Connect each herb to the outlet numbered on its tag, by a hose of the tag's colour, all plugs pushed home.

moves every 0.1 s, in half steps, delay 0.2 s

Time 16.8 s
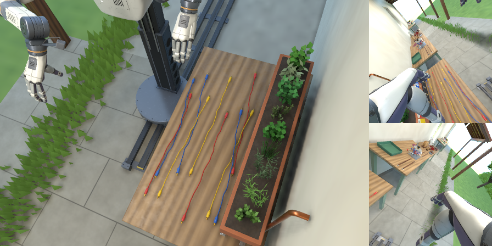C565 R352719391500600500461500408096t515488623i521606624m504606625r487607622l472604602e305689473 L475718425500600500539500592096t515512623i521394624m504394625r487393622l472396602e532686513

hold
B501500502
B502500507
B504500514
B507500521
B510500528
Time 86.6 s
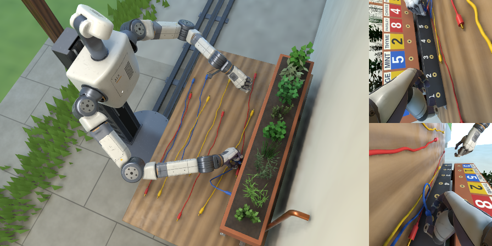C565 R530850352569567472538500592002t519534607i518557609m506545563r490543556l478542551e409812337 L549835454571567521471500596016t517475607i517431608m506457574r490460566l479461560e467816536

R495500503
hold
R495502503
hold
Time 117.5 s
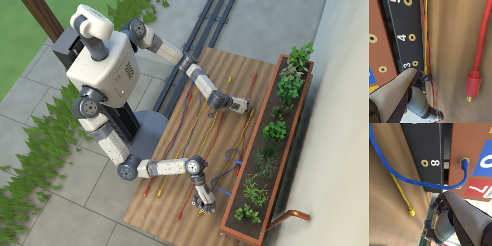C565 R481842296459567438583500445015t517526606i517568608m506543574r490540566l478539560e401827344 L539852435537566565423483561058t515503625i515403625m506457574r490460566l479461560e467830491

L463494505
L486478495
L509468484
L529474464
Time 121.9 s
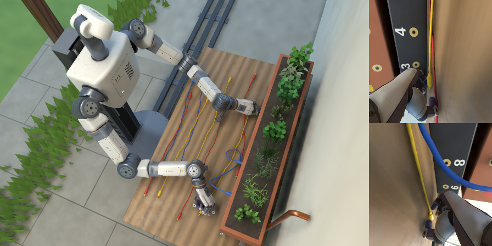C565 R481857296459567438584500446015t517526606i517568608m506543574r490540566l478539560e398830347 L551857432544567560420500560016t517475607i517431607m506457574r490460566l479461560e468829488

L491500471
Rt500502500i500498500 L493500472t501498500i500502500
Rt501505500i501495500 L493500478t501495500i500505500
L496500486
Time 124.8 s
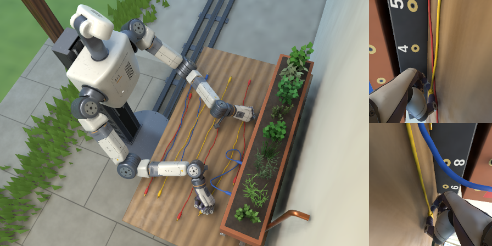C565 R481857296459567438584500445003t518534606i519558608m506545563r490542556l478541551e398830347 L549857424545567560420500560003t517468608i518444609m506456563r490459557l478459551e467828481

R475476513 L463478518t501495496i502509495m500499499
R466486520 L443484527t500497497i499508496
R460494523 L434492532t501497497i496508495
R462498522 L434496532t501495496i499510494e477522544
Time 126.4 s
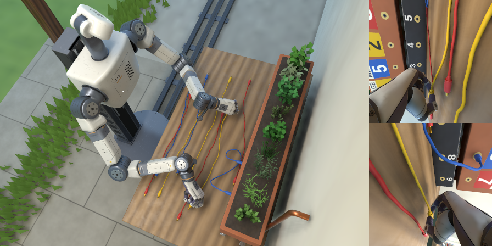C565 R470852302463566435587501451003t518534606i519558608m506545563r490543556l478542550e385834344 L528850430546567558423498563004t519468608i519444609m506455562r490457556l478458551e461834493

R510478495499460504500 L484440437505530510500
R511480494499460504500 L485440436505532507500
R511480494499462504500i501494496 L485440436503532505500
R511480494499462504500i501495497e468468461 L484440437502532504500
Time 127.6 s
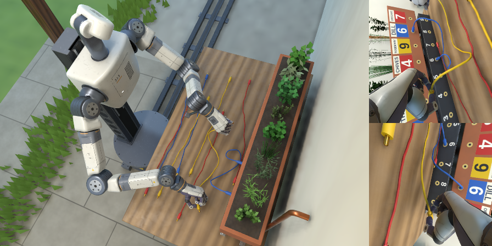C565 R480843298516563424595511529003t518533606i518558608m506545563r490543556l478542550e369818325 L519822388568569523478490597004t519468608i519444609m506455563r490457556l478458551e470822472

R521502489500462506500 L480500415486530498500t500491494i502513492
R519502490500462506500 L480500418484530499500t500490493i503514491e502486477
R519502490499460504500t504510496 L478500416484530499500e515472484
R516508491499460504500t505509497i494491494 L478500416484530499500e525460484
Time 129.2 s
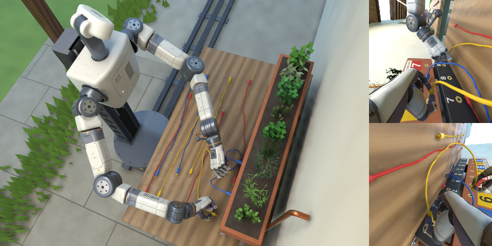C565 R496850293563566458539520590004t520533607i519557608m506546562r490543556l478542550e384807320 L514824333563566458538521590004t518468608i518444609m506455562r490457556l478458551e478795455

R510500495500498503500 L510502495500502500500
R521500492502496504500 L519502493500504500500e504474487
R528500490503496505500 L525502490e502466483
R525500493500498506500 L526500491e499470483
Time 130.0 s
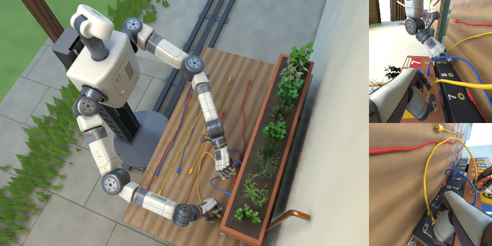C565 R501850291561568461535521591004t520533607i519557608m506546562r490543556l478542550e394804323 L519825331562566457540521589004t518468608i518444609m506455562r490457556l478458551e478789450

R504498498 L504500498
R504500498
Lt499496496m500500501
Rt499506497i501493496 Lt499495496i502510495
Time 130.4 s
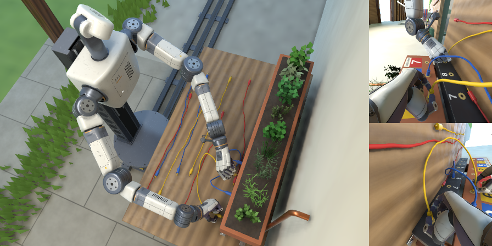C565 R502850291561568461535521591004t519533607i519558608m506546562r490543556l478542550e395804323 L520825330562566457540521589004t519468608i519444609m506455562r490457556l478458551e477789450

Rt499507497i501492496 Lt499493495i502511494
Rt500509496i502491495 Lt499492495i502512493
Rt500510495i502490495 Lt500491494i503513492
Rt500512494i502488494 Lt500490493i503514491
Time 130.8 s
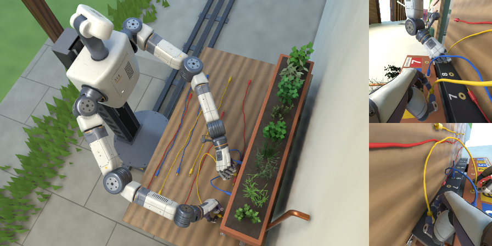C565 R502850291561568461535521591004t519533607i518558608m506546562r490543556l478542550e395804323 L520825330562566457540521589004t519468608i519444609m506455563r490457556l478458551e477789450

Rt500510495i502489494 L497500503i502514491
Rt500512494i502488493 L493500505
L493502505t500491494i503512492
Rt500511495i500489494 L495502503t499495496i501509495m500500499
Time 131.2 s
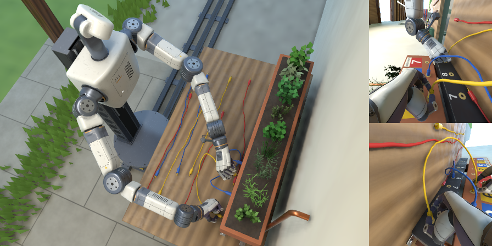C565 R502850291561568461535521591003t519533607i521557608m506546562r490543556l478542550e395804323 L520824331562566457540521589004t519468608i519444609m506455563r490457556l478458551e478789451

Rt500512493i502488493 Lt499497497i502508496
L500502500
L503502500
L506500500i501508495
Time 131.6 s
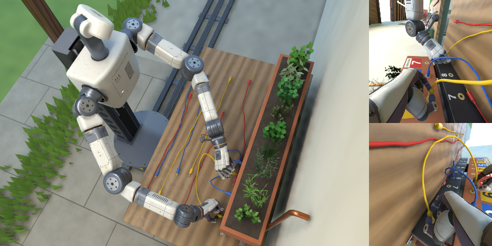C565 R502850291561568461535521591003t519533607i518557608m506546562r490543556l478542550e395804323 L519825331562566457540521589004t518468608i519444609m506455562r490457556l478458551e478789452

L505500497
L505500497
hold
hold
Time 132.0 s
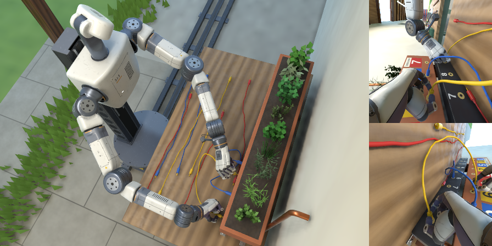C565 R502850291561568461535521591003t519533607i518557608m506546562r490543556l478542550e395804323 L519825331562566457540521589004t518468608i519444609m506455562r490457556l478458551e478789451

hold
hold
hold
hold
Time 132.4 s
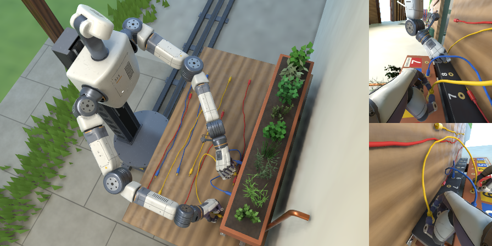C565 R502850291561568461535521591003t519533607i518557608m506546562r490543556l478542550e395804323 L520825331562566457540521589004t518468608i519444609m506455562r490457556l478458551e478789451

L503502500
hold
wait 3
L503500500
L504500498
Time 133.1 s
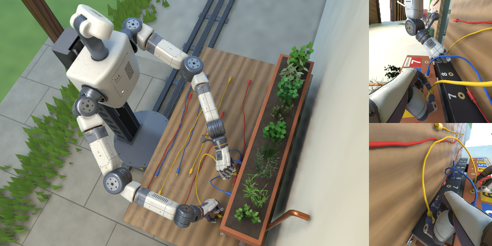C565 R502850291561568461535521591003t519533607i518557608m506546562r490543556l478542550e395804323 L520825331562566457540521589004t518468608i519444609m506455562r490457556l478458551e478789451

L506500500t500496496i501509495m500500501
Rt500510494i502490494 L507500498t500495496i501510495
Rt500509495i502491495 Lt500493496i502511494
Rt499508496i501492496 Lt500492495i503512493
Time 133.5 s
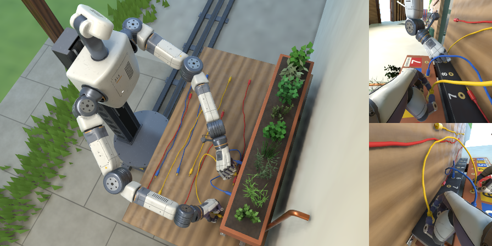C565 R502850291561568461535521591003t519533607i518557608m506546562r490543556l478542550e395804323 L520825331562566457540521589004t518468607i518444609m506455562r490457556l478458551e478789450

Rt499506496i501493496 Lt500491495i503513492
Rt499506497 Lt500490494i503514491
Rt499507496
Rt500508496i502491495
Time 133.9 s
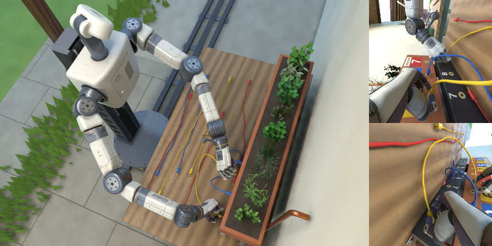C565 R502850291561568461535521591004t518533607i518558608m506546562r490543556l478542550e395804323 L520825331562566457540521589004t519468607i518444609m506455563r490457556l478458551e477789450

Rt500509495i502490495
hold
Rt499507496i501492496
Rt499508496i501491495
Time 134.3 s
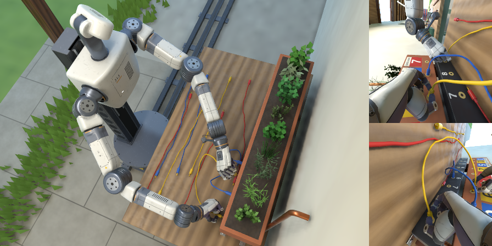C565 R502850291561568461535521591003t518533607i519558608m506546562r490543556l478542550e395804323 L520825331562566457540521589004t519468607i519444609m506455563r490457556l478458551e477789450

Rt500509495i502490494
Rt500510495i502489494
Rt500512494i502488493 L503502500
R505502497t500510495i502489494 L506502500
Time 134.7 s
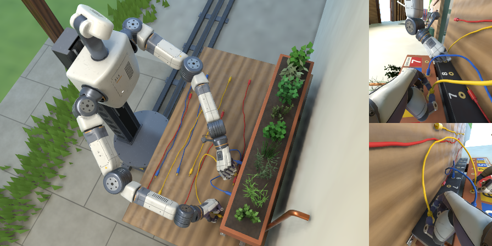C565 R502850291561568461535521591003t518533607i519558608m506546562r490543556l478542550e395804323 L520825331562566457540521589004t519468607i519444609m506455563r490457556l478458551e477789450

Rt500512494i503488493 L508504500
R505500497
hold
Ri495491494
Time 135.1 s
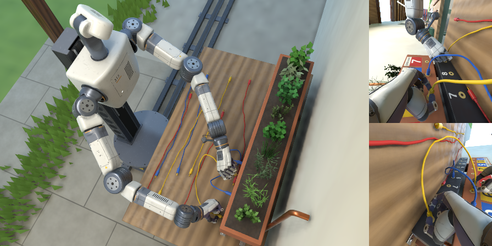C565 R502850290562568460536521591002t517534606i526555608m506546562r490543556l478542550e396804323 L521825331562566457540521589004t519468607i519444609m506455563r490457556l478458551e477789449

hold
hold
Rt503511495i497488493
hold
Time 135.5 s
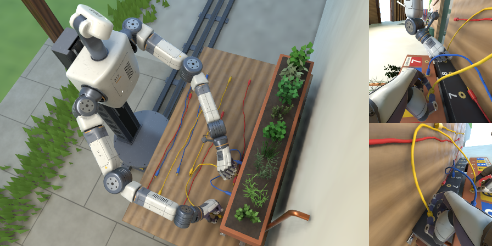C565 R502850290561568460536521591002t516534606i522557608m506546562r490543556l478542550e396804323 L521825331562565457540521589004t519468607i519444609m506455563r490457556l478458551e477789449

hold
hold
R506506505t503511494i494490492
R509508508
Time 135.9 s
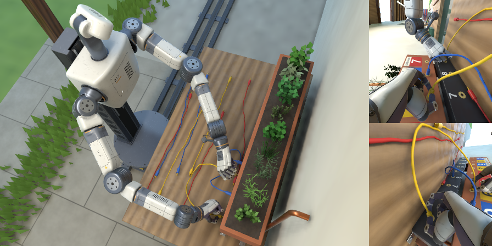C565 R502849290562568460536521591001t517534606i527555608m506546562r490543556l478542550e396804323 L521825331562565457540521589004t519468607i519444609m506455563r490457556l478458551e477789450

R510508509
R510506507
hold
hold
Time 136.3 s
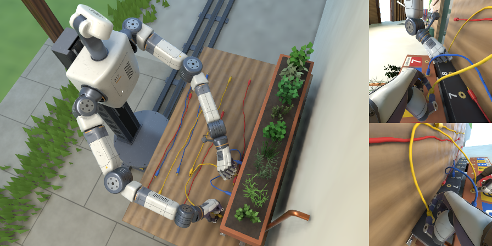C565 R503850290561568460536521591003t519534607i522557608m506546562r490543556l478542550e396804323 L521825331562565457540521589004t519468607i519444609m506455563r490457556l478458551e477789449

hold
Rt502519488i501482488m500499501r500500501l501500501 Lt500483490i504521485m500501501r500500501
Rt503527480i503475480 Lt501475482i506527476
Rt503528479 Lt502474482
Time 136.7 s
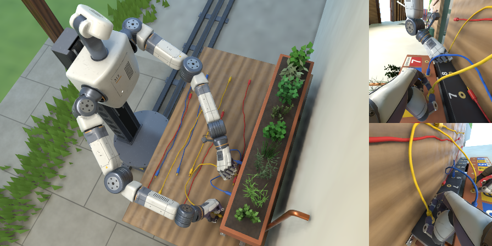C565 R503850291561568460536521591003t520533607i521557608m506545562r490543556l478542551e396804323 L521825331562565457540521589003t519468607i519444609m506455563r490457556l478458551e477789450

R506502500t502529479i506475481r500500499 L507502501t502473481i507529475m500500499r500500499
R507500498t501529478 L510502501i507529474
R510500495 L513502498
R509500492 L515502498
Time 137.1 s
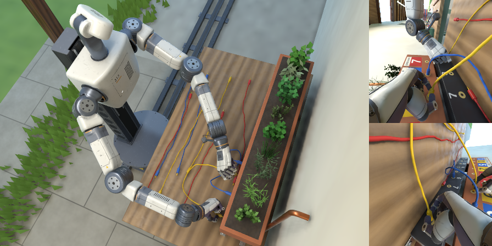C565 R503851291561568461535521591002t523534607i519557607m506545563r490543556l479542551e397804324 L521825331562566457540521589003t519467607i519443609m506455563r490457556l478458551e477789450

R509498492 L515504498500500500500
Rt497526480
R507498493
hold
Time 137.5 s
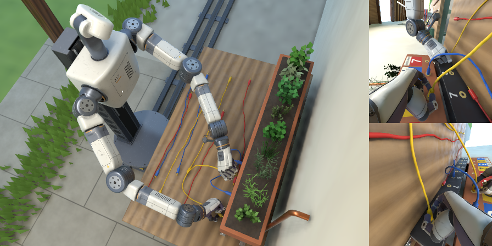C565 R504851291561569461535521591000t525536606i518557608m506545563r490543556l479542551e398804324 L521825330562566457541521589003t520467607i519443609m506455563r490457556l478458551e476789448

R507498493
hold
hold
R503498494i506474480 L506502503
R499500499 L500502503
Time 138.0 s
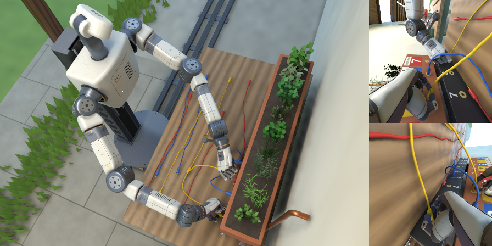C565 R504851291561569461535521591000t525536606i518557608m506545563r490543556l479542551e398804324 L521825330562565457541521589003t520467607i519443609m506455563r490457556l478458551e476789448

R496500502 L496502504
R492500503 L492500503
hold
Rt496524481i506475481m500501499l500500499
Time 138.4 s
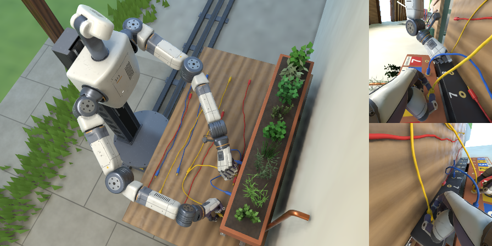C565 R504851291561568461535521591000t524536607i518557608m506545563r490543556l479542551e396804323 L521825330562565457540521589003t519467608i518443609m506455563r490457556l478458551e477789450

Rt495521484i505478484m500501498r500501499
Rt494517488i504481488r500501498l500501498
Rt493513491i503485491l500501499
Rt494516489i503483489r499500500
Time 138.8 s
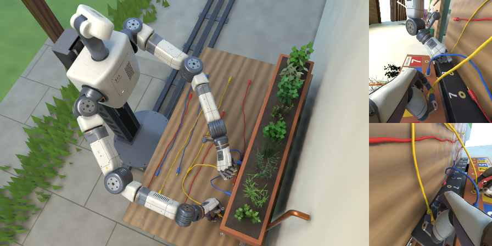C565 R503851291561569461535521591001t524535607i518557608m506546562r490543555l478542550e396805323 L521825331562566457540521589003t519467608i518443609m506455563r490457556l478458551e477789450

Rt496519487i504481487m500500501l500500501 Lt501474480
R500498506500500500500l500499501
R492498509
R484498512i504482488
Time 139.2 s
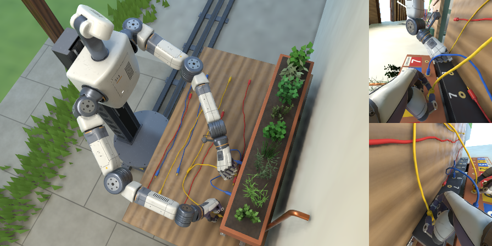C565 R503851291561569460536521591003t520534607i519557608m506546562r489544555l478542550e395805323 L521825331562566457540521589003t519467608i518443609m506455563r490457556l478458551e477789450

R478498510t498517489i503483489
R479500508t501511493i503486491
R488500505t502506497i502490494m500500499r500501499l500501499
Rt503504499i501492495l501500500
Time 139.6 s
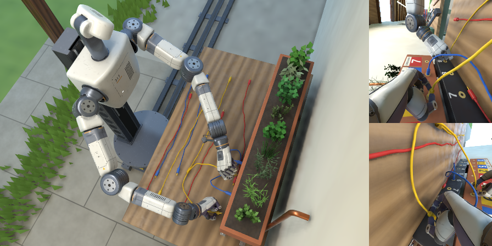C565 R500851293561568460536521591001t513536605i519557609m506546562r489543555l477542550e391806322 L521825331562566457540521589002t519467608i518443609m506455563r490457556l478458551e477789450

Rt503504499m500499500r501500500
Rm500500501r500499501
Rm500500501
R501500499500502500500
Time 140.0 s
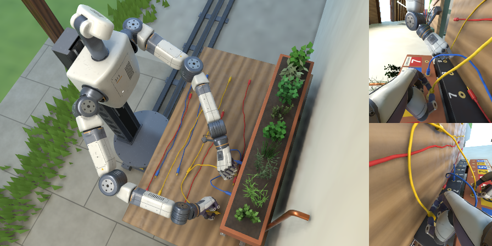C565 R498851293561569460536521591002t515534606i518558609m506545562r490544555l478542550e389806322 L521825331562566457540521589002t519467608i518443609m506455563r490457556l478458551e477789450

R508502491501510501500 Lt501474480i508530472
R515504484503518500500
R516504482503518500500
R515504486500512500500
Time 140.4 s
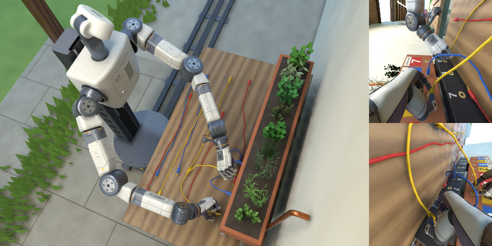C565 R500852291558569457542520589003t515534606i518557609m506545562r490543556l478542550e391806322 L521825331562566457540521589002t518467608i518443609m506455563r490457556l478458551e477789450

R509502492
R507500495
R504498496t502506497i502491495
R505496497t502507497i502490494
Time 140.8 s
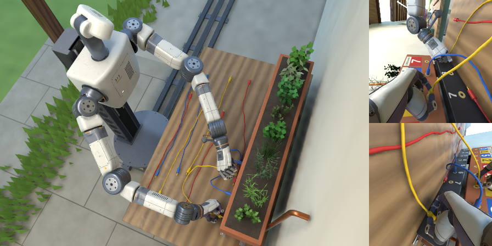C565 R502853290556569454546520587003t515534606i518557609m506545562r490543556l478542550e393806323 L521825331562566457540521589002t518466608i518443609m506455563r490457556l478458551e477789450

Rt502508496i502489493
Rt501510496i502488493
Rt502511495i503487492
hold
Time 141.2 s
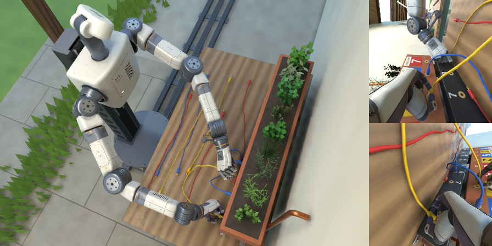C565 R502853290556569454546520587002t516534606i518557609m506545562r490543556l478542550e394806323 L521825331562566457540521589002t518466608i518443609m506455563r490457556l478458551e477789450

hold
R504494498
R504492498
R506490500
R507488498
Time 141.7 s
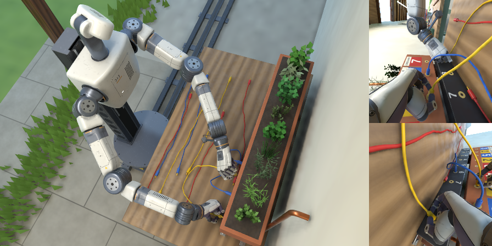C565 R503853290556569454546520587002t517534606i518557609m506545562r490543556l478542550e394806323 L521825331562566457540521589002t518466608i518443609m506455563r490457556l478458551e477789450

hold
hold
hold
hold
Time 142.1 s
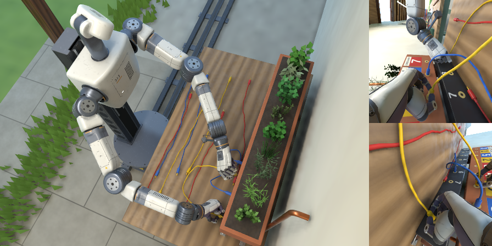C565 R503852290556570454546520587002t517534606i518557609m506545562r490543556l478542550e394805323 L521825331562566457540521589002t518466608i518443609m506455563r490457556l478458551e477789450

hold
R504492498
hold
R504490498
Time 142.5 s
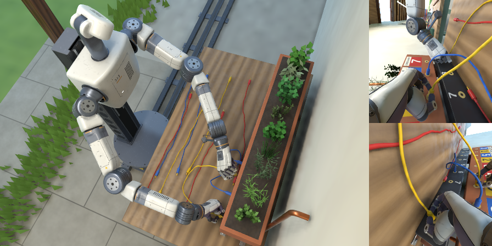C565 R503852290556570454546520587002t517534606i519557609m506545562r490543556l478542550e394805323 L521825331562566457540521589002t518466608i518443609m506455563r490457556l478458551e477789450

R505488497
R505486497
R505486497
hold
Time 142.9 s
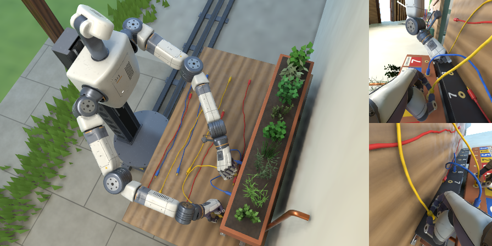C565 R503851290555570455546520587003t518534606i519558609m506545562r490543556l478542550e395805323 L521825331562566457540521589002t518466608i518443609m506455563r490457556l478458551e477789450

R504488496
Rt500511496i503486491
hold
Lt500476482i507529473
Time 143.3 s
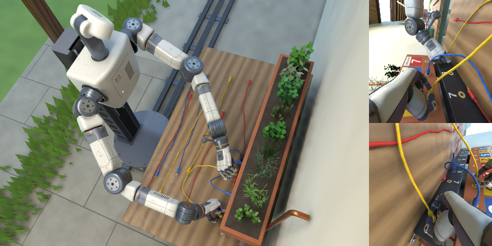C565 R503851290556570455546520587003t518534606i518558609m506545562r490543556l478542550e395805323 L521825331562566457540521589002t518466608i518443609m506455563r490457556l478458551e477789450

Lt501474481i508530471
R501494496
R503496494
hold
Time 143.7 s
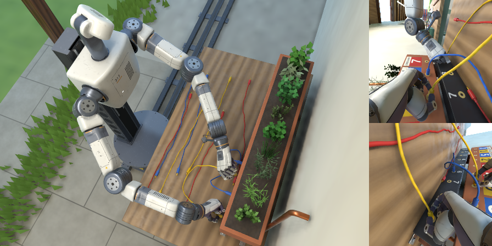C565 R504851290556570455546520587003t518534606i518558609m506545562r490543556l478542550e395805323 L521825331562566457540521589002t518466608i518443609m506455563r490457556l478458551e477789450

R504496493 Lt501477483i507529474
Lt501479486i506527477m500499499l500500499
Lt502477484i507529475
Lt502475481i507530472
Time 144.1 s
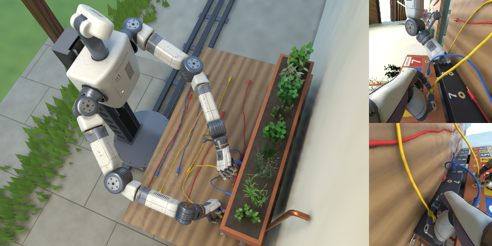C565 R504851290556570455546520587003t518534606i518558609m506545562r490543556l478542550e395805324 L520825331562566457540521589002t517466608i519443609m506455563r490457556l478458551e477789450

hold
Li507530471m500500501l500500501
hold
Rt502517492i505480485m500499501r500500501l500500501 Lt503474481
